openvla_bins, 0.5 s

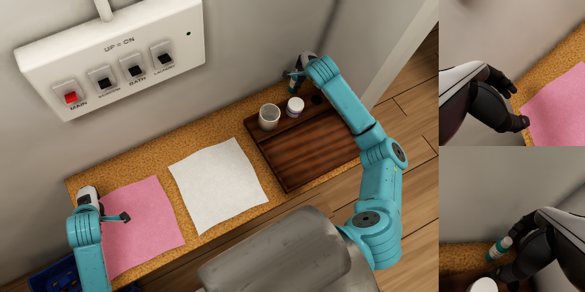R 253 -225 1241, -14 35 92, 22 -90 38, 64, tips 15 7 125, 21 87 126, 4 86 126. L -333 170 1069, 0 40 92, 46 81 -35, 46, tips 15 -16 125, 21 -78 125, 4 -77 125. Base. Camera 1214, 0 -40 -92

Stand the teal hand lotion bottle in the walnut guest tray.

130 112 140 130 141 187 171 128 128 128 128 128 128 128 128 128 128 128 128 128 128 128 124 128 128 128 128 128 128 128 128 128 128 128 128
